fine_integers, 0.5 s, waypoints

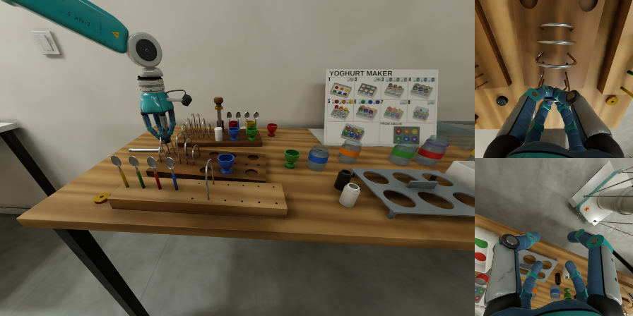R 388 -299 192, 1 1 -100, -2 100 1, 59, tips 0 -36 123, 36 0 123, 0 36 123, -36 0 123. L 486 422 97, 1 1 -100, -45 -89 -2, 0, tips 0 3 123, 6 0 123, 0 -5 124, -6 0 123. Base. Head 24 30. Camera 159 37 285, 79 35 -50, 41 -91 0
38825,-29945,19169,-265,31318,115,5903,0,-3627,12320,3617,0,12291,0,3617,12291,-3616,0,12291,48555,42178,9717,-30424,7180,-98,0,0,318,12337,648,0,12308,0,-497,12359,-551,0,12290,0,0,0,4179,5249

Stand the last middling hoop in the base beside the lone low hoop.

38829,-29945,19168,-266,31316,113,5950,0,-3651,12325,3651,0,12296,0,3652,12297,-3651,0,12297,48616,42168,9568,-30424,7180,-105,0,0,-2241,10298,-2660,0,9291,0,3024,9118,2751,0,9307,24,1,-1,4164,5246
